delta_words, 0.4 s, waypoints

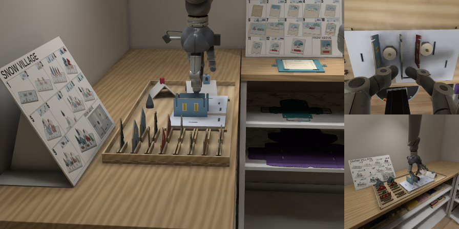R 67 423 1606, -1 100 7, 19 -7 98, 12, tips 0 -18 176, 30 125 157, 0 17 178, -30 124 157. Base. Camera 531, -1 31 95, 100 2 0

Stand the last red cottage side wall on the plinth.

R right 2 up 50 near 40 tipnear 1 cw 17 open 1t500500500i500500500m500500500r500500500 B500500500
